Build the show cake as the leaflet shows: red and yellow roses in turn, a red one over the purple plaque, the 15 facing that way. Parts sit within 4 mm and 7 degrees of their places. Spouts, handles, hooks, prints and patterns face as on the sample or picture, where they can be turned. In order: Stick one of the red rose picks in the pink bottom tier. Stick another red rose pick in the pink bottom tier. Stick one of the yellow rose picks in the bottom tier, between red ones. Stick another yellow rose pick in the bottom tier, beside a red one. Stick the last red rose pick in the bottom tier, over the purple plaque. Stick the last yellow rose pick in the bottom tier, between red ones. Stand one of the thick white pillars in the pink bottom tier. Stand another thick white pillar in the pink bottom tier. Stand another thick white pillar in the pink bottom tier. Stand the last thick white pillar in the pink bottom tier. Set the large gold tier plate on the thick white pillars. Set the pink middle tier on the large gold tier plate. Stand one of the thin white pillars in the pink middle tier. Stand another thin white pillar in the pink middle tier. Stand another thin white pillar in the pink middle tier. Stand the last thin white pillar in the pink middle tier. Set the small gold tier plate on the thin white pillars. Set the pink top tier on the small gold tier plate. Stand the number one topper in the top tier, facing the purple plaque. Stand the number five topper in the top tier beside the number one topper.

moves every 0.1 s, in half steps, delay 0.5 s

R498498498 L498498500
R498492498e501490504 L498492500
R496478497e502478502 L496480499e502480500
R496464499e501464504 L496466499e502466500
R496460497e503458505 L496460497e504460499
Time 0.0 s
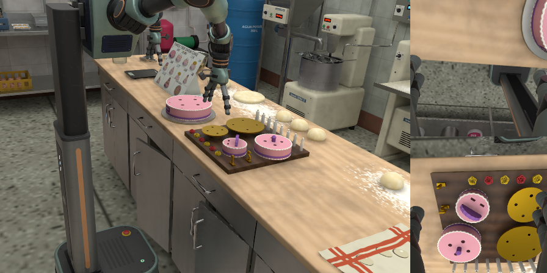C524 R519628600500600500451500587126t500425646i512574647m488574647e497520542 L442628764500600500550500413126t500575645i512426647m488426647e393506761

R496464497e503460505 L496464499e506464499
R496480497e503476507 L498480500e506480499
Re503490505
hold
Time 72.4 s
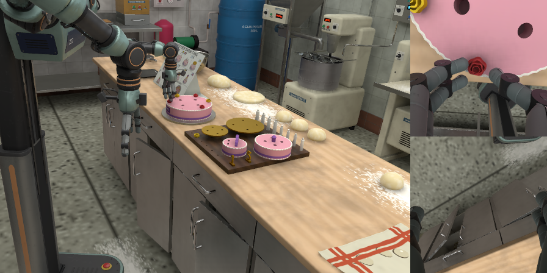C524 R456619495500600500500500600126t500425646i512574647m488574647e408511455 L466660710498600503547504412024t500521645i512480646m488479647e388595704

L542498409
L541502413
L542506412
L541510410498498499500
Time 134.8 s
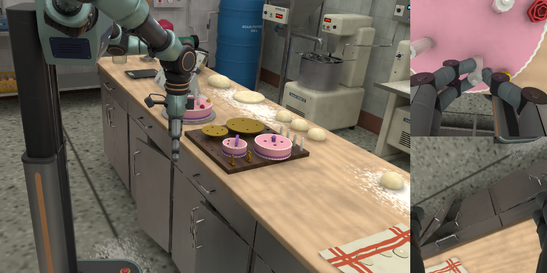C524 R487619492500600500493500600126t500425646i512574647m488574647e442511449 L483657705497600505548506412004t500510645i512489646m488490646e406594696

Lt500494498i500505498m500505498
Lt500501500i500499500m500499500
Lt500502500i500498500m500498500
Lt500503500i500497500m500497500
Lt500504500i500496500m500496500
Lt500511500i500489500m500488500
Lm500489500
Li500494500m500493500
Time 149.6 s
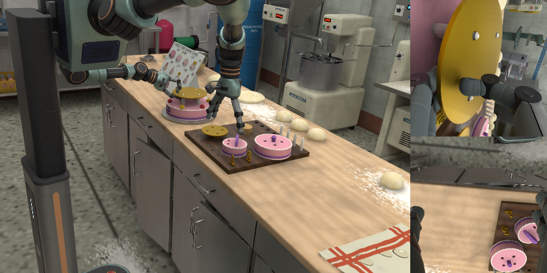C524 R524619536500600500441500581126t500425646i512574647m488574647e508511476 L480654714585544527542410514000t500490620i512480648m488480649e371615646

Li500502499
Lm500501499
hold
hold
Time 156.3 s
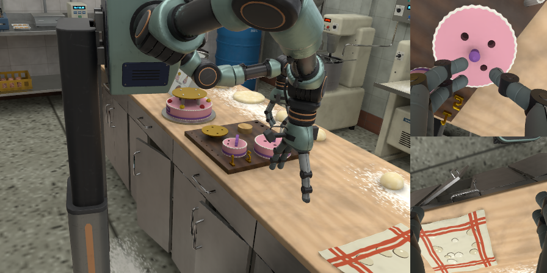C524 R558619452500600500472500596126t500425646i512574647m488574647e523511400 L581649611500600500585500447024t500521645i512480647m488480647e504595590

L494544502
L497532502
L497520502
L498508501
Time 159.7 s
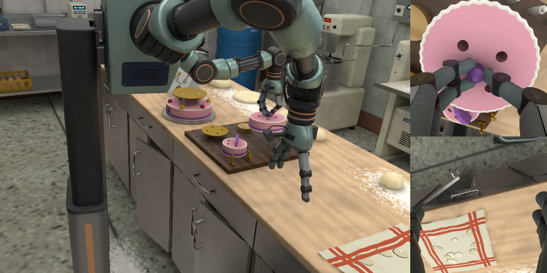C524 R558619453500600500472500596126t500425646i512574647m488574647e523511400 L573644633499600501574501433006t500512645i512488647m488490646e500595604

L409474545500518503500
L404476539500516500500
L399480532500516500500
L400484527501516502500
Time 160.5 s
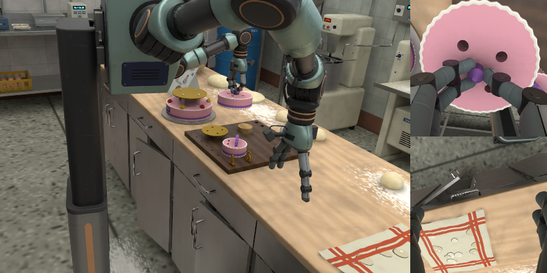C524 R558619453500600500472500596126t500425646i512574647m488574647e523511400 L539631659499600502554503416005t500512645i512488647m488490646e469597629

L478496501
hold
hold
hold
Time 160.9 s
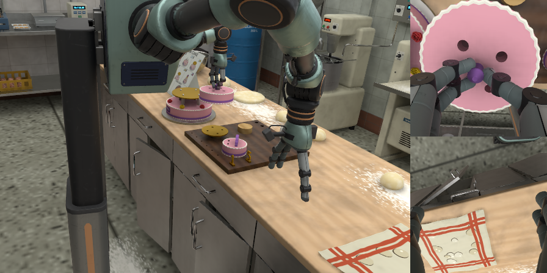C524 R558619453500600500472500596126t500425646i512574647m488574647e523511401 L519628664499600504543504410005t500512645i512488647m488490646e445587642

hold
hold
hold
L498498497
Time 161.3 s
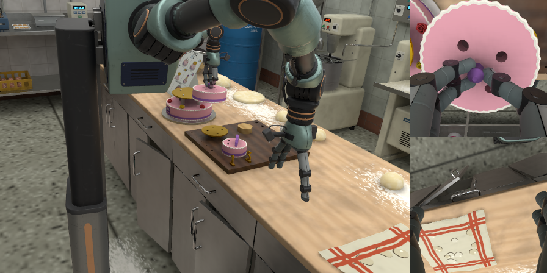C524 R558619453500600500472500596126t500425646i512574647m488574647e523511401 L514628664499600503540503408005t500512645i512488647m488490646e437580646

hold
L498496497
hold
hold
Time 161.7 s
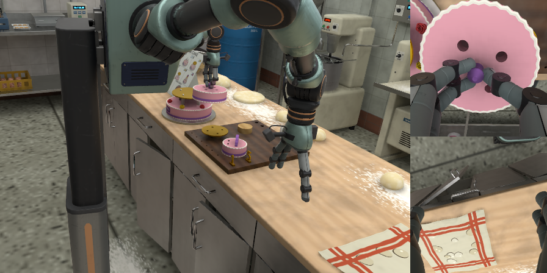C524 R558619453500600500472500596126t500425646i512574647m488574647e523511401 L514628664498600503540503408005t500512645i512488647m488490646e438580646

L494498515502500499500
L491500534
L484500556
L479500573503500500500
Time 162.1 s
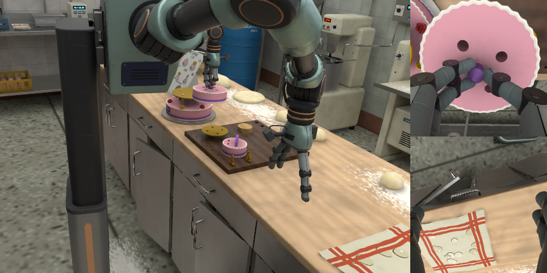C524 R558619453500600500472500596126t500425646i512574647m488574647e523511401 L514628664498600503540503408005t500512645i512488647m488490646e438580646

L471498589504500499500t500487494i500513494
L465498593504500499500
L457498594504500499500
L455498593504500499500
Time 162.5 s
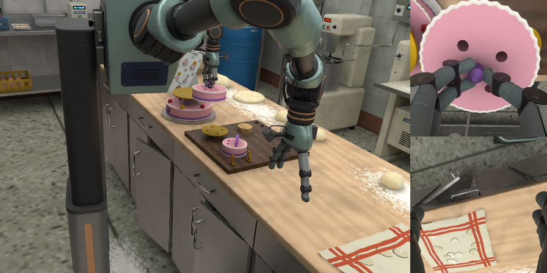C524 R558619453500600500472500596126t500425646i512574647m488574647e523511401 L513628668499600503540504408005t500512645i512488647m488490646e437578646

L449500590504500499500
L449504585504500499500
L450512577504500499500
L458518561504500499500
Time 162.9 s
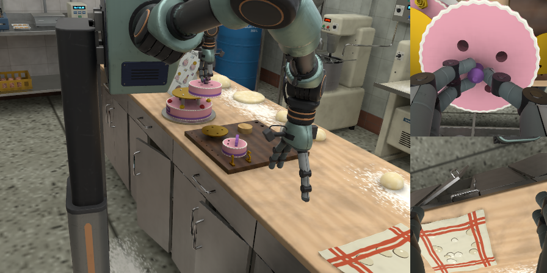C524 R558619453500600500472500596126t500425646i512574647m488574647e523511401 L508629686499600505540505409005t500512645i512489646m488490646e436573649

L468520541
L481520519
L491512504
L496502498
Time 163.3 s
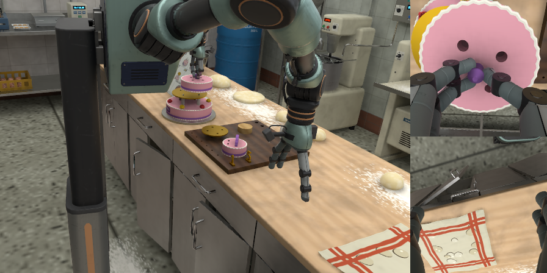C524 R558619453500600500472500596126t500425646i512574647m488574647e523511401 L497630707499600507540507409005t500512645i512489646m488490646e437569650

L498496497503500500500
hold
hold
hold
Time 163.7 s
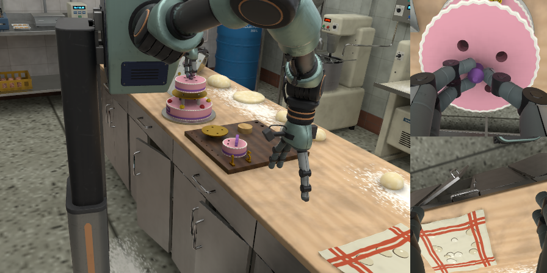C524 R558619453500600500472500596126t500425646i512574647m488574647e523511401 L490635717500600509540508409005t500512645i512489646m488490646e440571650

hold
L500494497
hold
hold
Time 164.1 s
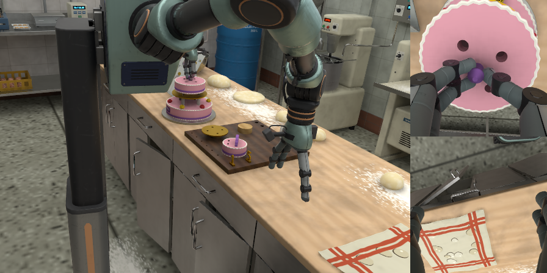C524 R558619453500600500472500596126t500425646i512574647m488574647e523511401 L490636717500600510540509409005t500512645i512489646m488490646e440571650

hold
L499508496498500501500
L499520496497500502500
L500522497
L499514498
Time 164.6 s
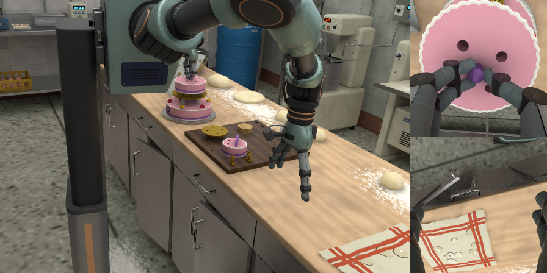C524 R558619453500600500472500596126t500425646i512574647m488574647e523511401 L490635717500600510540509409005t500512645i512489646m488490646e440571650

L498506497
hold
hold
hold
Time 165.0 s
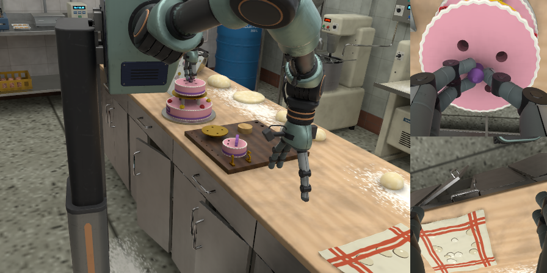C524 R558619453500600500472500596126t500425646i512574647m488574647e523511401 L490639717499600508540508409005t500512645i512489646m488490646e442573649

Lt500490496i500509496m500507497
Lt500497499i500503499m500502499
Lt500501500i500499500m500499500
Lt500502500i500498500m500498500
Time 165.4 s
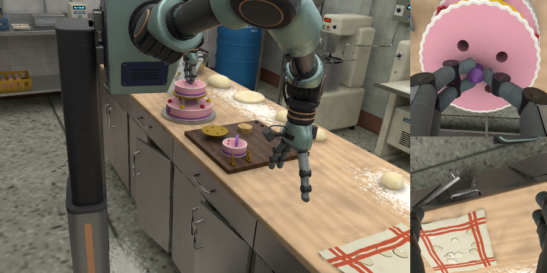C524 R558619453500600500472500596126t500425646i512574647m488574647e523511401 L491640717499600508540508409005t500511645i512489646m488490646e444575649

Lt500503500i500497500m500497500
Lt500504500i500496500m500496500
Lt500507500i500493500m500491500
Lm500493500
Lt500505500i500497500
Lt500504501
hold
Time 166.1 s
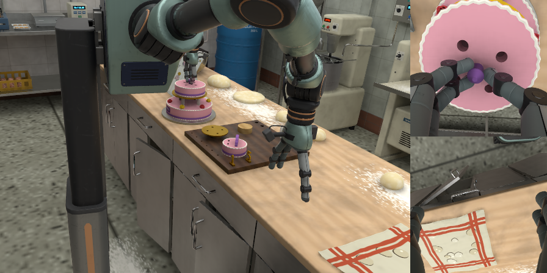C524 R558619453500600500472500596126t500425646i512574647m488574647e523511401 L491640717498600508540508409010t500514645i512486646m488488646e444575649

hold
L499500498
L499502498
L498500497
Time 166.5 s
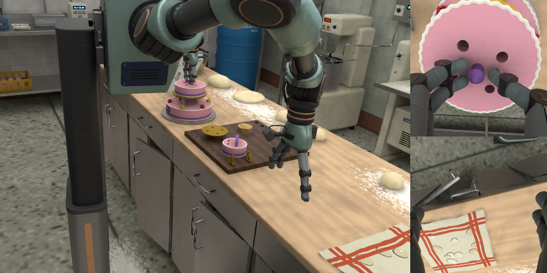C524 R558619453500600500472500596126t500425646i512574647m488574647e523511401 L491640717498600508540508409023t500520645i512480647m488480646e444575649

L498490497
L499478498
L497468500t500499500
L498470497
L498478497
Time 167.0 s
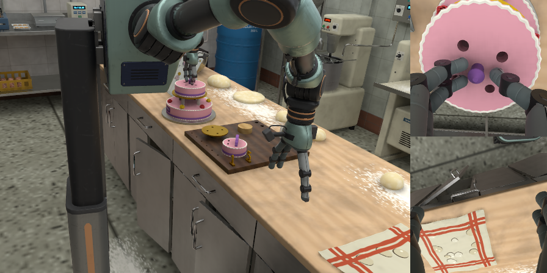C524 R558619453500600500472500596126t500425646i512574647m488574647e523511401 L491640717499600508540508409025t500522645i512480647m488480646e444575649

hold
hold
hold
hold
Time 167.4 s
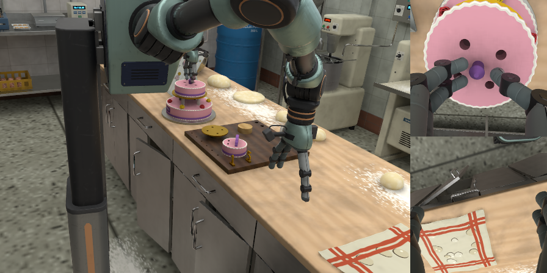C524 R558619453500600500472500596126t500425646i512574647m488574647e523511401 L491637717498600508540508409026t500522646i512480647m488480646e442573649

hold
L496492498497496500500t500498500i500501500
L496484498497490500500t500494498i500504499m500504499
L498478497496482498500t500498500i500501500m500501500
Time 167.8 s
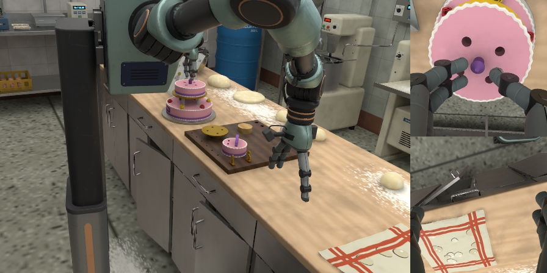C524 R558619453500600500472500596126t500425646i512574647m488574647e523511401 L491634717498600508540508409025t500521646i512480647m488480646e442572650

L498474497494476499500t500494498i500505499m500505499
L498470497493472498500t500500501i500501501m500502501
L498472494493470498500t500497499i500503499m500502499
L496486491495476496500t500502501i500499501m500500501
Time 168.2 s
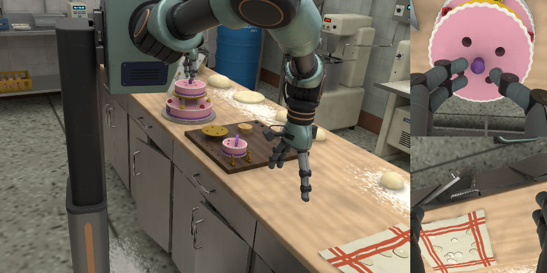C524 R558619453500600500472500596126t500425646i512574647m488574647e523511401 L491634717499600507541507409024t500521646i512480646m488480646e442572650

L497500490496482498500
L497502492497490500500
hold
hold
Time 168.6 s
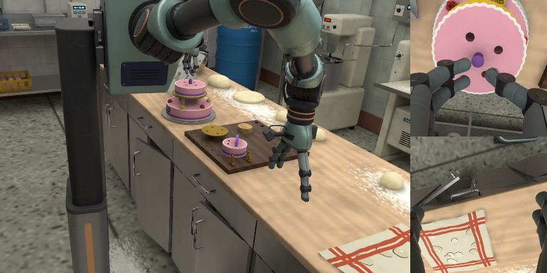C524 R558619453500600500472500596126t500425646i512574647m488574647e523511401 L491629717499600503556503417015t500516644i512484646m488483646e444570651

B500500499
B499501494
B497504484
B495506472
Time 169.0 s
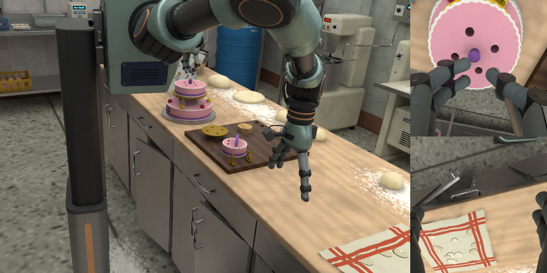C524 R558619453500600500472500596126t500425646i512574647m488574647e523511401 L490628715500600500567500426018t500517645i512483647m488483647e444569651

B493509462
B491511453
B490513443
B489515435
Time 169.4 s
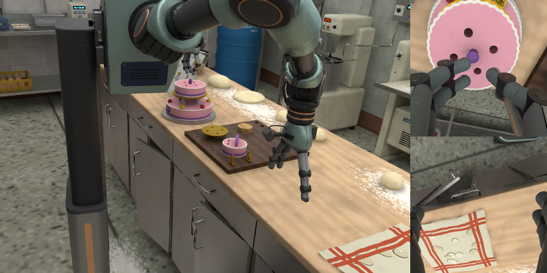C524 R557619452500600500473500596126t500425646i512574647m488574647e522511400 L492628715500600500567500426018t500518645i512483647m488483647e445569651

B488516429
B487517426
B486518424
B487518424
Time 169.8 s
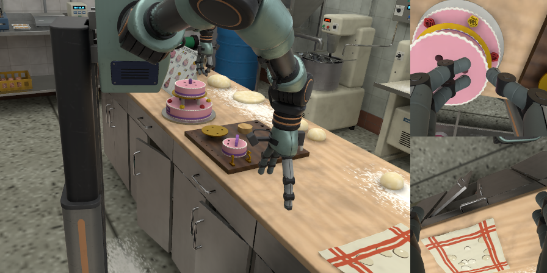C524 R546619443500600500483500599126t500425646i512574647m488574647e505511395 L510628712500600500558500419018t500518645i512483647m488483647e456569653

B487517425
B488517428
B488516433
B489514438
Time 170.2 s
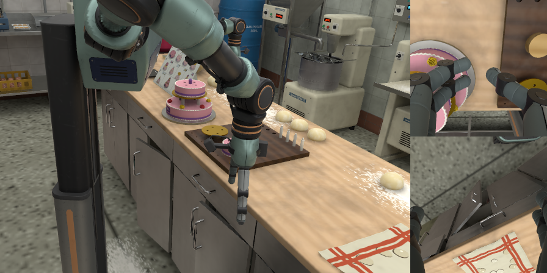C524 R522619429500600500505500600126t500425646i512574647m488574647e472511391 L544628699500600500539500408018t500518645i512483647m488483647e479569653

B491512446
B493510456
B494507466
B496505477
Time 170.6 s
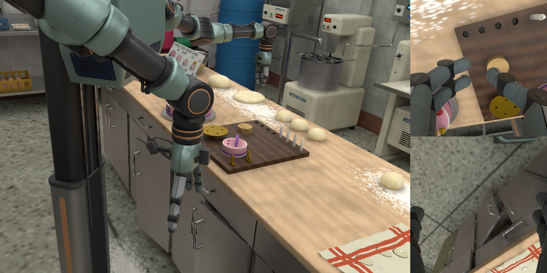C524 R493619420500600500527500596126t500425646i512574647m488574647e436511395 L576628678500600500518500402018t500518645i512483647m488483647e502569648

B498503488
hold
hold
hold
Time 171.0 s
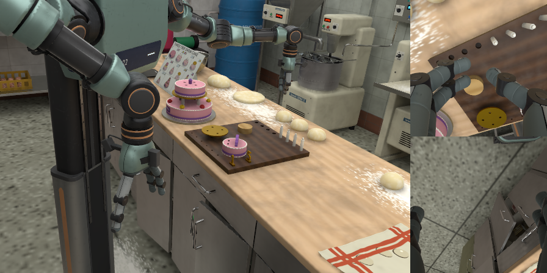C524 R471619418500600500543500590126t500425646i512574647m488574647e411511402 L596628658500600500501500400018t500518645i512483647m488483647e519569641

hold
L496498499
L492512497
L491528494
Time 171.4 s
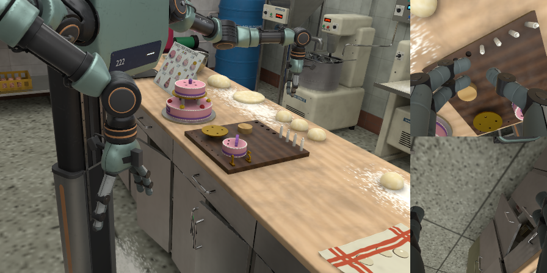C524 R466619418500600500547500588126t500425646i512574647m488574647e405511405 L601628652500600500496500400018t500518645i512483647m488483647e523569639

L485544490
L482558483
L481572481
L480578483
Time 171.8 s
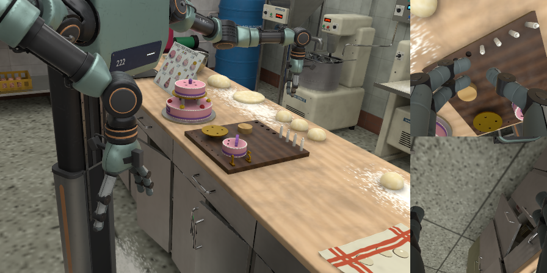C524 R466619418500600500547500588126t500425646i512574647m488574647e405511405 L601628652500600500496500400018t500518645i512483647m488483647e523569639

L484576487
L489568492
L495548495
L496532497
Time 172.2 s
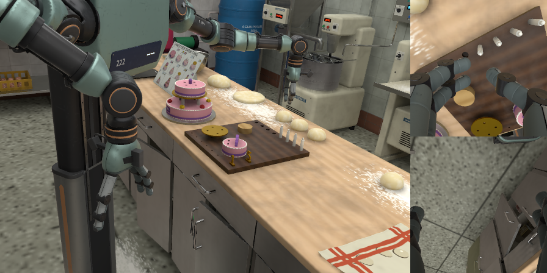C524 R466619418500600500547500588126t500425646i512574647m488574647e405511405 L599638650500600500496500400018t500518645i512483647m488483647e520573639

L496516499
hold
hold
hold
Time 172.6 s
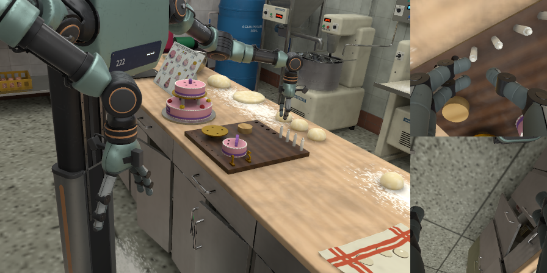C524 R466619418500600500547500588126t500425646i512574647m488574647e405511405 L596654648500600500496500400018t500518645i512483647m488483647e519581636

L497508506
L496520510
L497532508
L497536504
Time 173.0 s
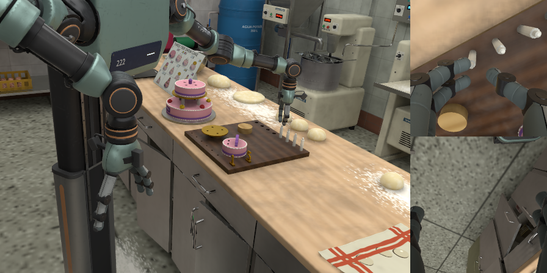C524 R466619418500600500547500588126t500425646i512574647m488574647e405511405 L596659647500600500496500400018t500518645i512483647m488483647e520583633

L496532499
L498522500
L498510500
hold
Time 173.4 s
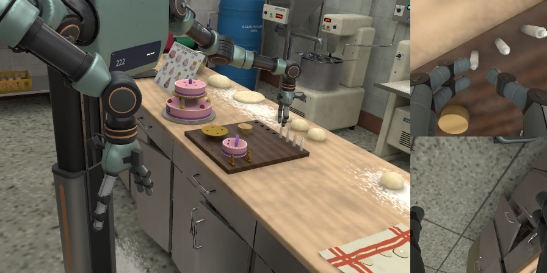C524 R466619418500600500547500588126t500425646i512574647m488574647e405511405 L596662648500600500496500400018t500518645i512483647m488483647e520583632

hold
Lt500496500i500505500m500505500
L498498502500498498500i500506500
Lt500495501i500506500m500506500
